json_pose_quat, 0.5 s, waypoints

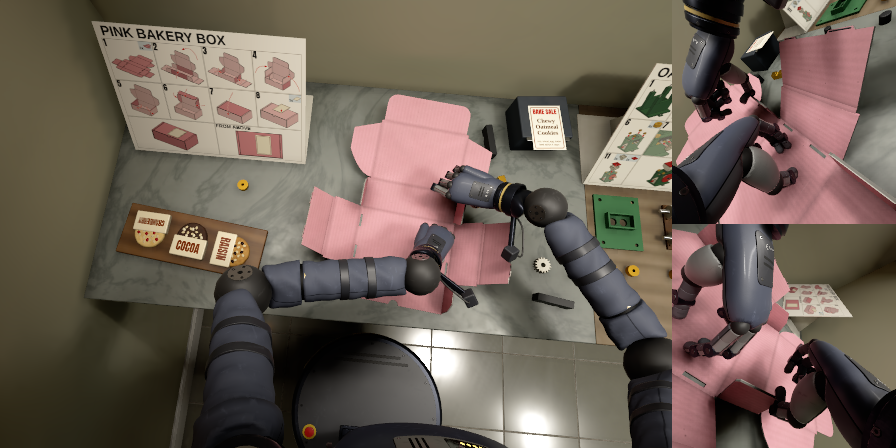R 584 -80 71, 40 15 -90, 11 97 21, 12, tips 19 28 107, 18 66 107, 6 44 74, -10 40 66, -21 39 60. L 450 -58 17, 0 -1 -100, -88 47 0, 29, tips 16 -25 124, 24 -69 125, 7 -70 125, -10 -40 66, -21 -39 60. Base. Camera 245 155 947, 26 1 -97, 10 -100 1
{"right": {"position": [0.584, -0.080, 0.071], "rotation": [0.201, 0.077, 0.972, 0.094], "gripper": 0.012, "thumb": [0.019, 0.028, 0.107], "index": [0.018, 0.066, 0.107], "middle": [0.006, 0.044, 0.074], "ring": [-0.010, 0.040, 0.066], "little": [-0.021, 0.039, 0.060]}, "left": {"position": [0.450, -0.058, 0.017], "rotation": [0.004, 0.515, -0.857, 0.004], "gripper": 0.029, "thumb": [0.016, -0.025, 0.124], "index": [0.024, -0.069, 0.125], "middle": [0.007, -0.070, 0.125], "ring": [-0.010, -0.040, 0.066], "little": [-0.021, -0.039, 0.060]}, "base": [0.000, 0.000, 0.000]}

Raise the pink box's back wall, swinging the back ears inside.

{"right": {"position": [0.537, -0.077, 0.065], "rotation": [0.293, 0.086, 0.948, 0.084], "thumb": [0.018, 0.028, 0.107], "index": [0.017, 0.066, 0.107], "little": [-0.022, 0.039, 0.060]}, "left": {"position": [0.445, -0.055, 0.006], "rotation": [0.002, 0.519, -0.855, -0.001], "gripper": 0.031, "thumb": [0.015, -0.024, 0.125], "middle": [0.006, -0.070, 0.126]}}
